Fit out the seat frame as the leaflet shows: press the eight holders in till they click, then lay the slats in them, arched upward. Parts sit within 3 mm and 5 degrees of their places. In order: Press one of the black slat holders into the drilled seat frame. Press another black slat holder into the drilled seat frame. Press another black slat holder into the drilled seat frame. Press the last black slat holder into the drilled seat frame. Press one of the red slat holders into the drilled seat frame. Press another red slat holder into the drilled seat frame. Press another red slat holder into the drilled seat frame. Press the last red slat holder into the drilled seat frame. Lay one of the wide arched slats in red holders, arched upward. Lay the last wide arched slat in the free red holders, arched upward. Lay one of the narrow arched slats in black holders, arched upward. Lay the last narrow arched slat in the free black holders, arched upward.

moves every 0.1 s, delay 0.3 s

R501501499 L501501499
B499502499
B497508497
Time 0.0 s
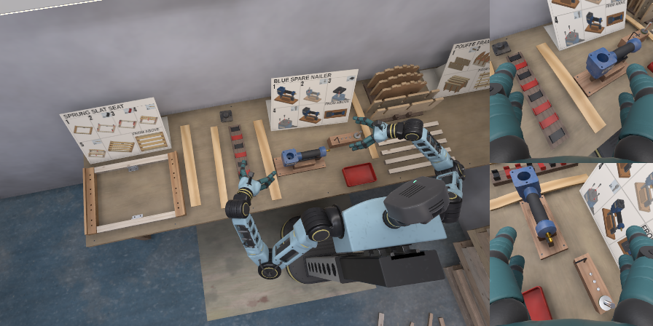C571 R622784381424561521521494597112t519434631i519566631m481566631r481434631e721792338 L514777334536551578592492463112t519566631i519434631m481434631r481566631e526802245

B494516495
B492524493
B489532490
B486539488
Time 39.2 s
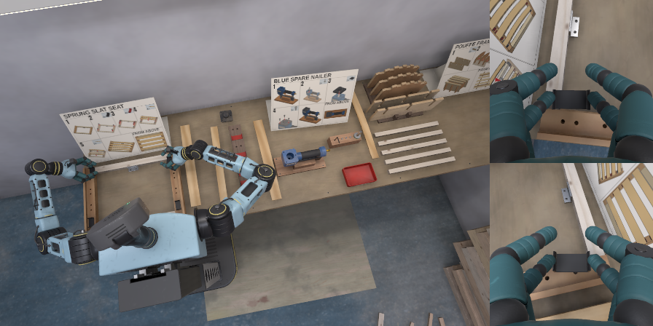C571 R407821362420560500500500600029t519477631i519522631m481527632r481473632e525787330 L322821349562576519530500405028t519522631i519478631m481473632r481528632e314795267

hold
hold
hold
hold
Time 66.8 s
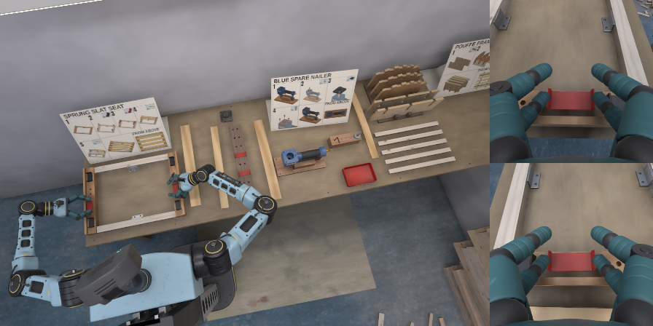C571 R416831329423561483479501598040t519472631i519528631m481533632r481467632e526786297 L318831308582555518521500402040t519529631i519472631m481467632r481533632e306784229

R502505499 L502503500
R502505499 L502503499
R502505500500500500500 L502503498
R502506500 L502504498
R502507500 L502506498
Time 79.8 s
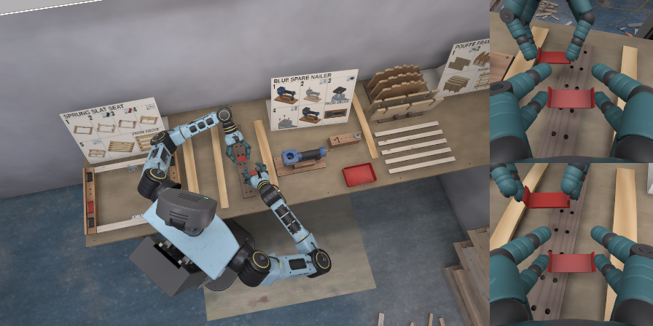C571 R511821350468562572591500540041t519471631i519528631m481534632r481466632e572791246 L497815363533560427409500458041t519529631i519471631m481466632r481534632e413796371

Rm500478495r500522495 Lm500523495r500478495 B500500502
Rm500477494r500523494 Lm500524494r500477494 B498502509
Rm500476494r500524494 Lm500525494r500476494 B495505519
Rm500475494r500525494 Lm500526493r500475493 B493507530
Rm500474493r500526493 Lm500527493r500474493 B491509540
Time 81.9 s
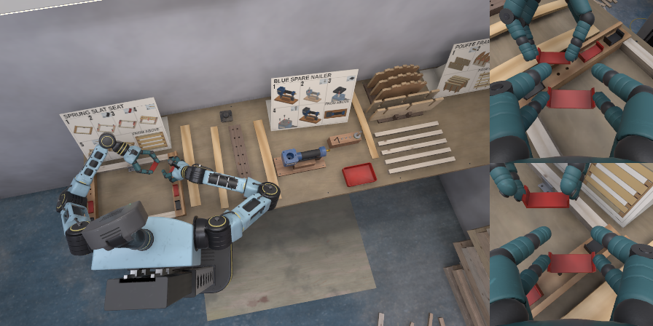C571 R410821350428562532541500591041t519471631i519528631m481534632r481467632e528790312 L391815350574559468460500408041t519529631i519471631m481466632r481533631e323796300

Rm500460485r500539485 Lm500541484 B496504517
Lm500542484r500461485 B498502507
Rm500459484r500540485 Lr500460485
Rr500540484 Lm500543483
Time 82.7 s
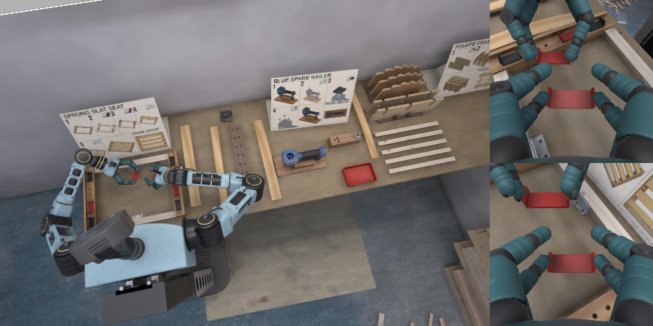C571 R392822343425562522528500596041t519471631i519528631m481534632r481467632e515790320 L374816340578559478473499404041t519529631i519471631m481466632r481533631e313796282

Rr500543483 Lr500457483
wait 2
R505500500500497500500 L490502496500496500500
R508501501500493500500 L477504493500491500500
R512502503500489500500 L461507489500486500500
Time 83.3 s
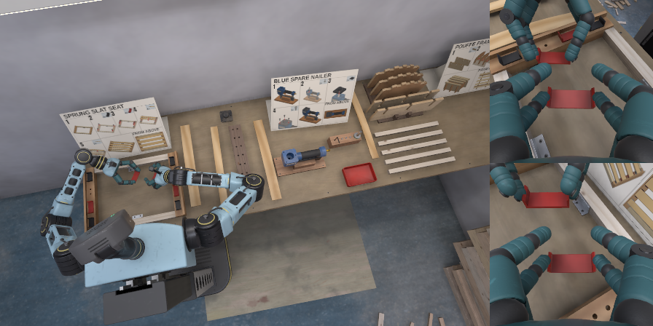C571 R392822343425562522528500596041t519471631i519528631m481534632r481467632e515790320 L374816340578559478473499404041t519529631i519471631m481466632r481533631e313796282

R514502505500486500500 L450509487500484500500
R516503506500484500500 L443510485500483501500
R517504507500483500500 L441510485500484501500
R517505507500482500500 L442510485499485501500
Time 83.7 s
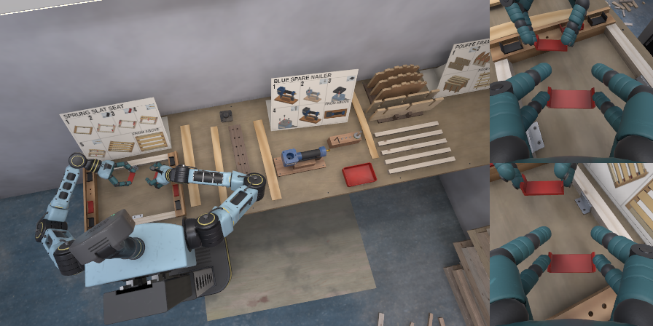C571 R394822343424562517522500598041t519471631i519528631m481534632r481467632e517787320 L366817338580559485482500402041t519529631i519471631m481466632r481533631e309795274

R517505506500482500500 L442511486499486500500
R516506506500483500500 L444512487499487500500
R514508505500485501500 L447514488500488501500
R512511504499488501500 L457515489500491501500
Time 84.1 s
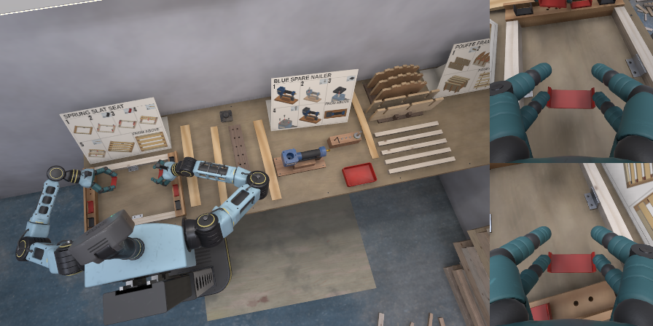C571 R399823345422562502502500600041t519471631i519528631m481534632r481467632e520781321 L345820334581559502503500400041t519529631i519471631m481466632r481533631e300788257

R509513503500491501500 L468515491500494501500e497492492
L483511495
R504506501500498500500
L500502499
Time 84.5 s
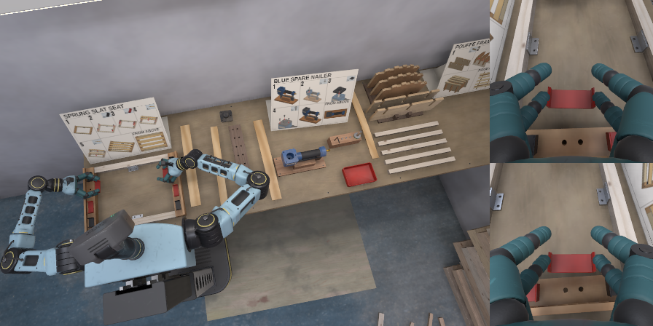C571 R403825346423562487484500599041t519471631i519528631m481534632r481467632e520782321 L326824330580559515518500402041t519529631i519471631m481466632r481533631e296781247

hold
hold
hold
hold
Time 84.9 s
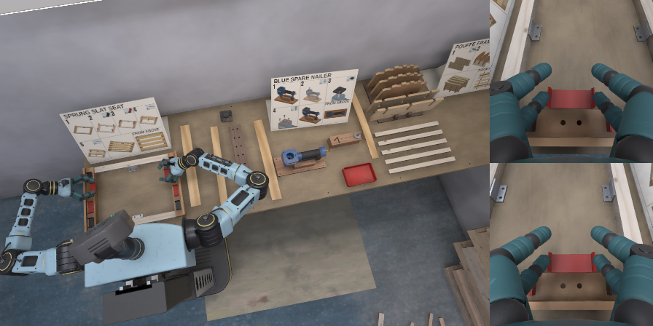C571 R404827347423562484479500598041t519471631i519528631m481534632r481467632e519783321 L321827329579559516520500402041t519529631i519471631m481466632r481533631e296779246

R503501499 L502499497500499500500
L503498496
hold
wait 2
R511504502 L492504498500500499500
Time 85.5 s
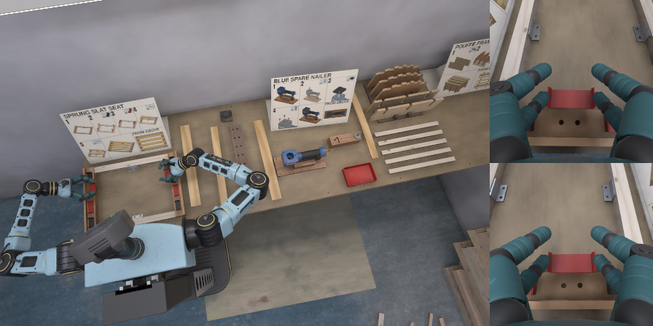C571 R405827346423562484479500598041t519471631i519528631m481534632r481467632e519783321 L321827328579559517521500402041t519529631i519471631m481466632r481533631e295778246

R519506504 L484507497500500497500
R521510505 L481511496500500497500
R517513504499499500500 L486513496500500498500
R511511502 L492510497
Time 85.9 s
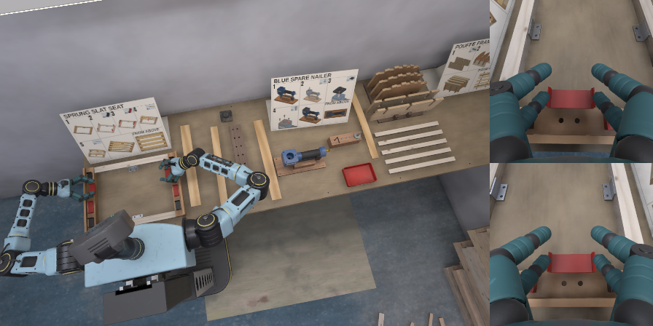C571 R406827347423562484479500598041t519471631i519528631m481534632r481467632e520783320 L319827328580558517521499402041t519529631i519471631m481466632r481533631e295778246

hold
R504503500 L501502499499500500500
hold
hold
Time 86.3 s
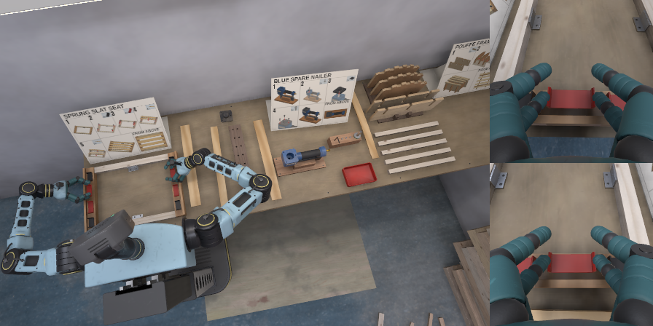C571 R411831348423562483479500598041t519471631i519528631m481534632r481467632e522783318 L314831327581556517521499402041t519529631i519471631m481466632r481533631e297782247

hold
R501502500 L501499498501500501500
R501503500500501500500 L501500498
R501504500 L501501499
R502505500 L502503499
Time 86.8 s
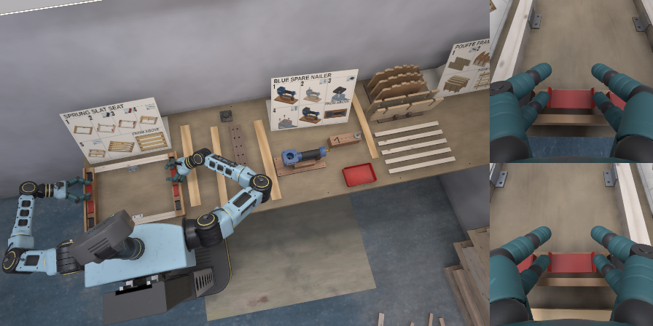C571 R411831348423562483479500598041t519471631i519528631m481534632r481467632e522783318 L314831327582555516521498402041t519529631i519471631m481466632r481533631e297783248

R502505500 L502504499
R503506500 L502504498
R502507500 L502505498
R502509500e489502510 L502507498
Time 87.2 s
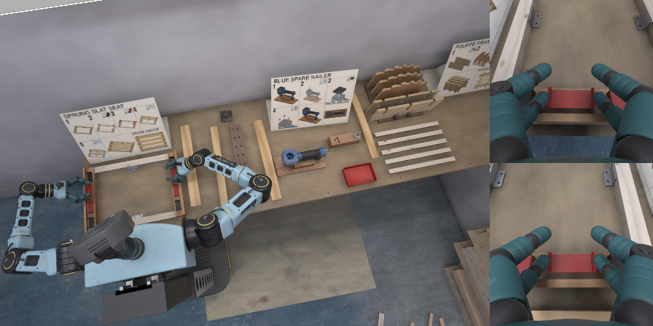C571 R411832348423562484480500598041t519471631i519528631m481534632r481467632e522783318 L314832327581556517521499402041t519529631i519471631m481466632r481533631e297783248

R502510500 L502508499
R502511500500500500500 L502510499
R502511500 L502509499500500500500
hold
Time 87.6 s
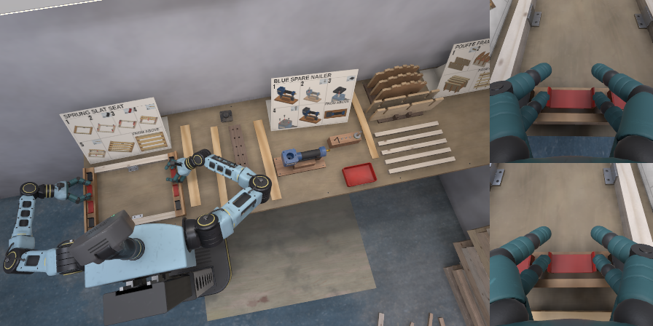C571 R411833348423562484480500598041t519471631i519528631m481534632r481467632e521784318 L314833327581556517521499402041t519529631i519471631m481466632r481533631e297783248

hold
hold
R502504501t500487500i500514500m500468490r500531490 L502502499t500513500i500487500m500532490r500469490
R502501501t500485500i500515500m500471491r500528491 L502500499t500515500i500485500m500529491r500472492
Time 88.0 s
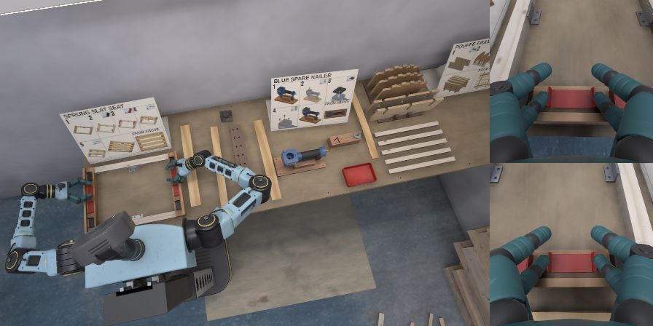C571 R411834348423562484480499598041t519471631i519528631m481534632r481467632e521784318 L314834327582555518521500402041t519529631i519471631m481466632r481533631e298785248

Rm500473492r500527492 Lm500527492r500473492
R502501500m500474493r500525493 Lm500526493r500475493
Rm500477494r500524494 Lm500524494r500476494
Rm500478494r500523494 Lm500522494r500478494
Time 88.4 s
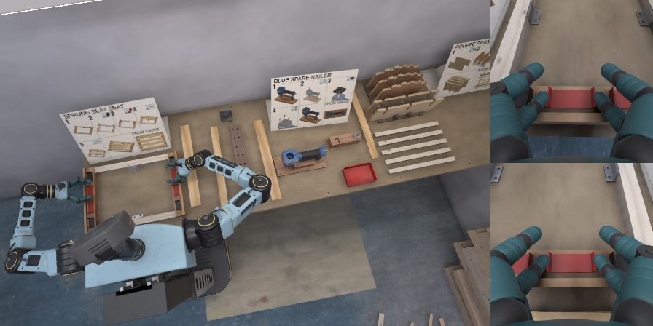C571 R411834348423562484480500598064t519459631i519539631m481533632r481466631e521784318 L314834327582555517521500402064t519541631i519461632m481466631r481534631e298784248

Rm500480495r500521495 Lm500520495r500479495
Rm500482495r500519495 Lm500518496r500481496
Rm500483496r500517496 Lm500516496r500483496
Rm500485497r500515497 Lm500515497r500484497
Rm500486497r500513497 Lm500513497r500486497
Rm500488498r500512498 Lm500511498r500488498
Rm500490498r500510498 Lm500510498r500490498
Rm500492499r500509499 Lm500508499r500491498
Rm500493499r500507499 Lm500506499r500493499
Rm500495499r500505499 Lm500505500r500495499
Rm500496499r500504500 Lm500503500r500496500
Rm500498500r500502500 Lm500502500r500498500
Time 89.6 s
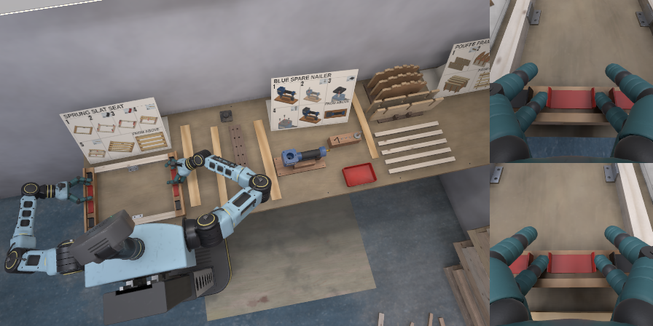C571 R411834348423562484480500598070t519457631i519543631m481535631r481465631e522784318 L314834327582555517521499402070t519543631i519457631m481465631r481535631e297784248

Rm500499500r500501500 Lm500501500r500499500
Rm500501500r500499500 Lm500499500r500501500
Rm500502500r500498500 Lm500497500r500502500
Rm500504500r500496500 Lm500496500r500503500
Rm500505500r500495500 Lm500494500r500505500
Rm500506500r500494500 Lm500494500r500506500
R502502500
R502497500t500502500i500497500m500496500r500504500 L502499499r500504500
R502487500t500511499i500483498m500481498r500519498 L502498499m500496500
R507479505500502499500t500522497i500468494m500466493r500534493 L502496499m500495500r500505500
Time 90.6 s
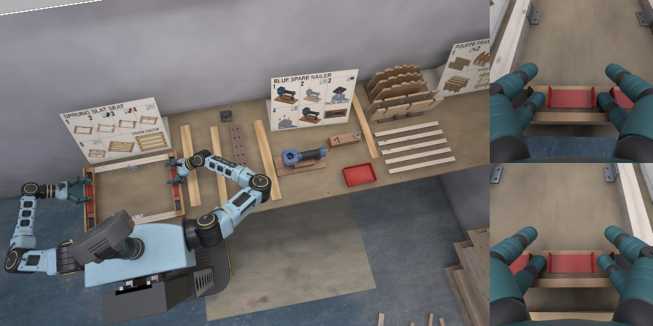C571 R411834348423562484480500598070t519457631i519543631m481541631r481459631e522783318 L314834327582555517521499402070t519543631i519457631m481460631r481540631e297784248

R518477515501507496500t500501500i500501500m500503500r500497500 L502495498m500494500r500505500
R529481524501511494500i500511501 L501495498
R538487530500515491500 L501495498m500495500r500504500
R542492532500518490500 L502495499
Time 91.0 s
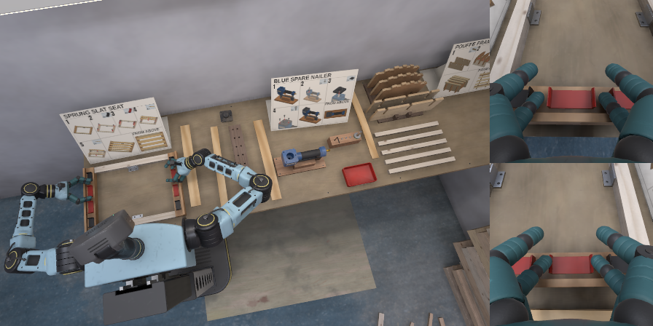C571 R411830348423562485481500598044t519468630i519528630m481525629r481475630e523782318 L314834327582555517521499402070t519543631i519457631m481459631r481542631e297784248

R544495532500519489500 L502495499
R545497530499519489500 L502494499
R546498528499519489500 L502494498r500501500
R546499526498519489500 L502494498m500501500r500498500
